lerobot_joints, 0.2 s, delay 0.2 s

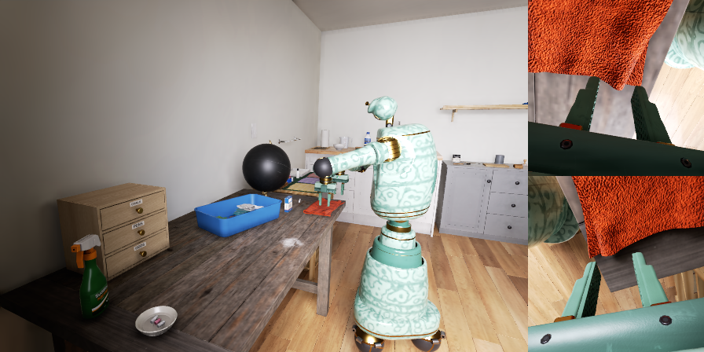R joints 53 38 -62 127 108 -135 42, 366 -149 69, 0 0 -100, 99 -11 0, 36. L joints 84 38 -96 121 100 -99 26, 389 129 67, 1 -1 -100, -100 -2 -1, 36. Torso joints 278. Base. Camera 23 1704 539, 42 -89 -19, -90 -43 0
{"right_j1.pos": 52.6, "right_j2.pos": 38.0, "right_j3.pos": -62.5, "right_j4.pos": 126.9, "right_j5.pos": 107.8, "right_j6.pos": -135.1, "right_j7.pos": 42.0, "right_grip.pos": 33, "left_j1.pos": 83.8, "left_j2.pos": 38.4, "left_j3.pos": -96.2, "left_j4.pos": 121.3, "left_j5.pos": 100.5, "left_j6.pos": -98.8, "left_j7.pos": 26.0, "left_grip.pos": 33, "t1.pos": 277.9, "forward.pos": 0.0, "left.pos": 0.0, "turn_left.pos": 0.0}

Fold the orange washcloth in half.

{"right_j1.pos": 50.0, "right_j2.pos": 37.0, "right_j3.pos": -62.9, "right_j4.pos": 126.5, "right_j5.pos": 104.5, "right_j6.pos": -134.6, "right_j7.pos": 38.7, "right_grip.pos": 33, "left_j1.pos": 81.5, "left_j2.pos": 39.7, "left_j3.pos": -96.2, "left_j4.pos": 120.8, "left_j5.pos": 98.3, "left_j6.pos": -97.6, "left_j7.pos": 19.2, "left_grip.pos": 33, "t1.pos": 277.9, "forward.pos": -0.1, "left.pos": -0.2, "turn_left.pos": 0.0}
